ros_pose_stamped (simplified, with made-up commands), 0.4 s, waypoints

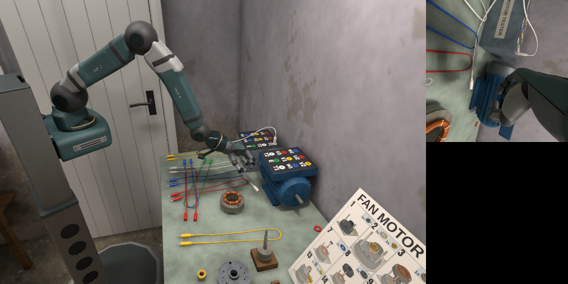R 484 -470 101, -1 -79 -61, 99 5 -9, 8, tips 18 31 106, 18 64 108, 6 44 74. Base. Camera -112 -967 657, 56 67 -49, 75 -66 -3
pose: {position: {x: 0.4841, y: -0.4697, z: 0.1010}, orientation: {x: 0.604, y: 0.665, z: -0.330, w: 0.289}}
gripper: {position: 0.0082}
thumb: {thumb_x: 0.0176, thumb_y: 0.0306, thumb_z: 0.1062}
index: {index_x: 0.0175, index_y: 0.0641, index_z: 0.1081}
middle: {middle_x: 0.0064, middle_y: 0.0435, middle_z: 0.0745}
base: {forward: 0.0000, left: 0.0000, turn_left: 0.000}

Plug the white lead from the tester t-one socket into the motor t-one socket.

pose: {position: {x: 0.4941, y: -0.4748, z: 0.0428}, orientation: {x: 0.602, y: 0.667, z: -0.328, w: 0.290}}
thumb: {thumb_x: 0.0175, thumb_y: 0.0298, thumb_z: 0.1062}
index: {index_x: 0.0177, index_y: 0.0634, index_z: 0.1072}
middle: {middle_x: 0.0065, middle_y: 0.0431, middle_z: 0.0746}
